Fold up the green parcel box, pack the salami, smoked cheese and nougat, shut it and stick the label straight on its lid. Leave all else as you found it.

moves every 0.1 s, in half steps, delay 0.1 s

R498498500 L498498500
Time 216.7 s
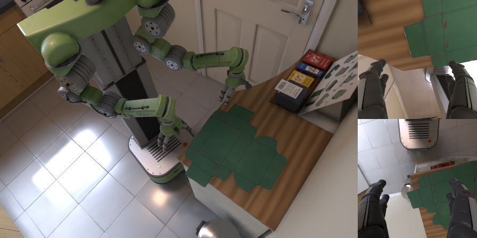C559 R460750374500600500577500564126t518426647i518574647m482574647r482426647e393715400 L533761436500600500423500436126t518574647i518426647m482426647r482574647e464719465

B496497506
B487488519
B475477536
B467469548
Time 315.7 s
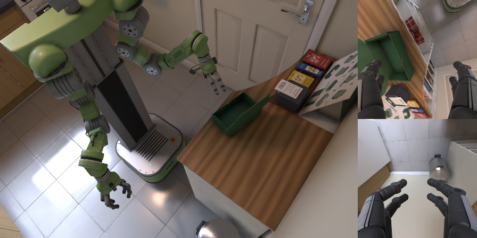C559 R401758310514593466568516572042t518471646i518529647m482529647r482471647e369743391 L509755451526594479470529591126t519581642i518419643m482419643r482581643e433741479

B510533500
B512541499
B515548499
B516554499
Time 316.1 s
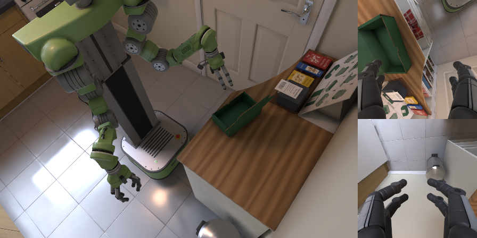C559 R413758318514593466568516572042t518471646i518529647m482529647r482471647e380743399 L521755459526594478470529591126t519581642i518419643m482419643r482581643e444741487

B517558500
B519562500
B520565499
B520567499
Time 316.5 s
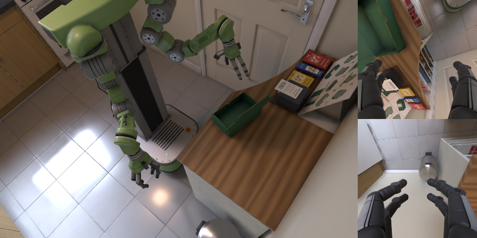C559 R434758332514593466568516572042t518471646i518529647m482529647r482471647e401743413 L542755472526594478470529591126t519581642i518419643m482419643r482581643e466741501

B520569499
B520568499
B520567499
B519564500
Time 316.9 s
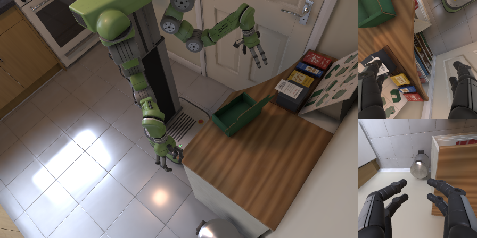C559 R459758349514593466568516571042t518471646i518529647m482529647r482471647e426743429 L568755489526594478470529591126t519581642i518419643m482419643r482581643e491741518

B518560500
B517555499
B515549499
B513543500
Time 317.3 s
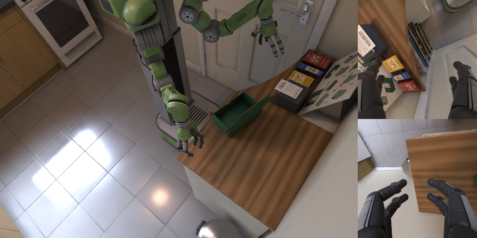C559 R482758364514593465568516571042t518471646i518529647m482529647r482471647e449743444 L591755504526594478470529591126t519581642i518419643m482419643r482581643e513741532

B511536500
B508528500
B505519500
B503511500
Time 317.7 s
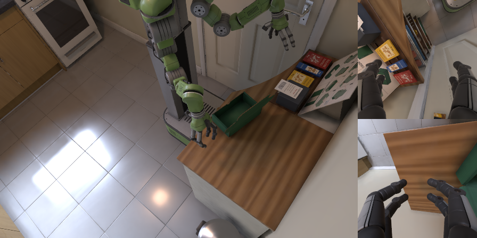C559 R495758373514593465568516571042t518471646i518529647m482529647r482471647e462743453 L605756513526594478470529591126t519581642i518419643m482419643r482581643e527741541

hold
hold
hold
hold
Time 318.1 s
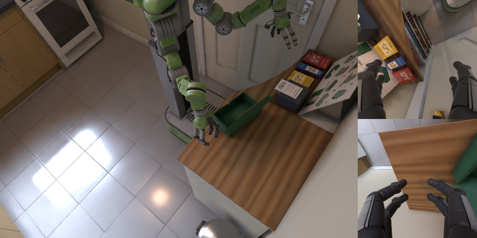C559 R497758374514593466569516571042t518471646i518529647m482529647r482471647e465743455 L606755514526594478471529591126t519581642i518419643m482419643r482581643e529741543

hold
hold
Re500502500 L546508489504486508500t500499501i500501500m500501500r500499500e546478487
L593514474508470518500
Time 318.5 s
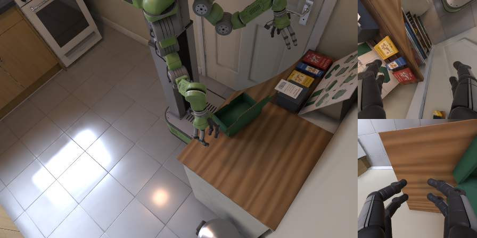C559 R497758374514593466568516571042t518471646i518529647m482529647r482471647e465743455 L606755514526594478471529591126t519581642i518419643m482419643r482581643e530741543

L615516466510464520500
L615520468510464520500
L615518468510464520500
Re500502500 L613514470510464518500e623444456
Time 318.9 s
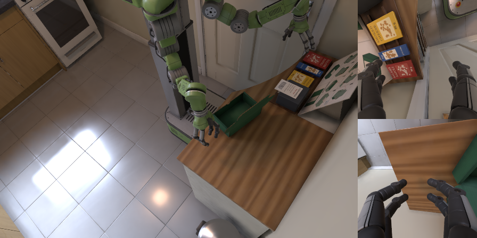C559 R497758374514593466568516571042t518471646i518529647m482529647r482471647e465743455 L628760508515598490447517583126t519580643i518420643m482420643r482580643e553734535

L609512472510464516500e619434458
L603514472508466516500e613422462
L566508479504478510500e574440475
L526500493e528474491
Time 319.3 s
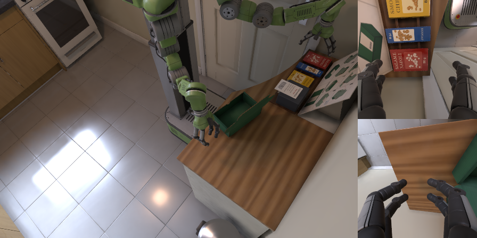C559 R497758374514593465569516571042t518471646i518529647m482529647r482471647e465744455 L651764502500600500426500567126t519580643i518420643m482420643r482580643e579719526

hold
hold
hold
hold
